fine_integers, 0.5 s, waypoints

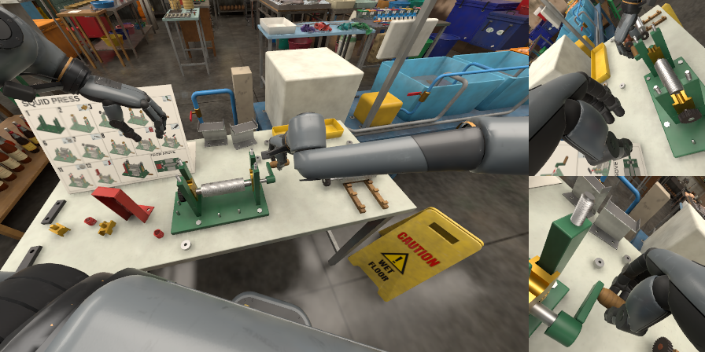R 523 75 894, 3 -1 -100, 86 51 2, 16, tips 16 32 123, 25 64 124, 6 64 124, -14 63 121. L 402 390 1040, 0 0 -100, -64 77 0, 32, tips 16 -22 123, 26 -71 125, 6 -71 125, -15 -71 121. Base. Head 14 50. Camera 125 19 1308, 62 16 -77, 25 -97 0
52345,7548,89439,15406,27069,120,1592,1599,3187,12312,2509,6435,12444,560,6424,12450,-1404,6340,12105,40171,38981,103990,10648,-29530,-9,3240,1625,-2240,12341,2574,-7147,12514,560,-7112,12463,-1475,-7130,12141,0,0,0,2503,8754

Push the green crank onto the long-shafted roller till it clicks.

51308,8260,89492,15400,27086,121,124,2133,7281,10121,2311,3854,11345,560,5176,11885,-1350,5655,11886,40153,38978,103998,10648,-29532,-7,3269,1629,-2250,12342,2614,-7206,12513,560,-7119,12460,-1485,-7135,12138,12,0,-9,2503,8754
